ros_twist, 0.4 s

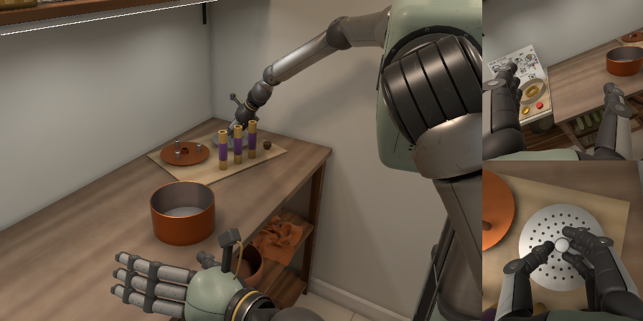R 651 -605 73, 54 -18 -82, -25 -97 4, 23, tips 0 -22 145, 23 9 146, 0 19 147, -23 4 147. L 391 377 307, 91 -38 -16, -41 -82 -39, 126, tips 0 76 145, 23 -74 147, 0 -74 147, -23 -74 147. Base. Camera 151 740 722, 29 -83 -48, -94 -33 1

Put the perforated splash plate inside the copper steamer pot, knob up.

right_twist: {linear: {x: 0.000, y: 0.000, z: 0.000}, angular: {x: 0.00, y: 0.00, z: 0.00}}
right_gripper: {position: 0.005}
right_thumb: {thumb_x: 0.000, thumb_y: 0.033, thumb_z: -0.011}
right_index: {index_x: 0.000, index_y: -0.011, index_z: -0.006}
right_middle: {middle_x: 0.000, middle_y: -0.021, middle_z: -0.006}
right_ring: {ring_x: 0.000, ring_y: -0.016, ring_z: -0.008}
left_twist: {linear: {x: 0.000, y: 0.000, z: 0.000}, angular: {x: 0.00, y: 0.00, z: 0.00}}
left_gripper: {position: 0.126}
left_thumb: {thumb_x: 0.000, thumb_y: 0.000, thumb_z: 0.000}
left_index: {index_x: 0.000, index_y: 0.000, index_z: 0.000}
left_middle: {middle_x: 0.000, middle_y: 0.000, middle_z: 0.000}
left_ring: {ring_x: 0.000, ring_y: 0.000, ring_z: 0.000}
cmd_vel: {linear: {x: 0.000, y: 0.000}, angular: {z: 0.000}}
